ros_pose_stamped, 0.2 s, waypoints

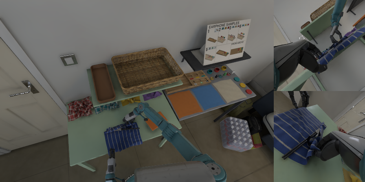R 579 -34 12, 0 3 -100, 7 100 3, 9, tips 16 38 121, 21 60 123, 4 65 124. L 381 148 5, 76 -20 -61, -61 10 -79, 41, tips 16 -19 124, 21 -74 125, 4 -75 125. Base. Camera 156 110 1095, 53 -23 -81, -32 -95 6
right_pose: {position: {x: 0.5788, y: -0.0336, z: 0.0124}, orientation: {x: -0.033, y: -0.999, z: -0.015, w: 0.003}}
right_gripper: {position: 0.0086}
right_thumb: {thumb_x: 0.0165, thumb_y: 0.0384, thumb_z: 0.1211}
right_index: {index_x: 0.0209, index_y: 0.0596, index_z: 0.1232}
right_middle: {middle_x: 0.0039, middle_y: 0.0645, middle_z: 0.1237}
left_pose: {position: {x: 0.3813, y: 0.1479, z: 0.0049}, orientation: {x: -0.568, y: 0.695, z: -0.356, w: 0.258}}
left_gripper: {position: 0.0410}
left_thumb: {thumb_x: 0.0155, thumb_y: -0.0186, thumb_z: 0.1242}
left_index: {index_x: 0.0211, index_y: -0.0745, index_z: 0.1252}
left_middle: {middle_x: 0.0041, middle_y: -0.0748, middle_z: 0.1252}
base: {forward: 0.0000, left: 0.0000, turn_left: 0.000}

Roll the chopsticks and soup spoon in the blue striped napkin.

right_pose: {position: {x: 0.5785, y: -0.0345, z: 0.0101}, orientation: {x: -0.033, y: -0.999, z: -0.013, w: 0.004}}
right_gripper: {position: 0.0237}
right_thumb: {thumb_x: 0.0155, thumb_y: 0.0269, thumb_z: 0.1241}
right_index: {index_x: 0.0209, index_y: 0.0677, index_z: 0.1252}
right_middle: {middle_x: 0.0039, middle_y: 0.0680, middle_z: 0.1247}
left_pose: {position: {x: 0.3816, y: 0.1479, z: 0.0046}, orientation: {x: -0.568, y: 0.695, z: -0.356, w: 0.258}}
left_gripper: {position: 0.0406}
left_thumb: {thumb_x: 0.0157, thumb_y: -0.0187, thumb_z: 0.1237}
left_index: {index_x: 0.0210, index_y: -0.0746, index_z: 0.1252}
left_middle: {middle_x: 0.0044, middle_y: -0.0743, middle_z: 0.1253}
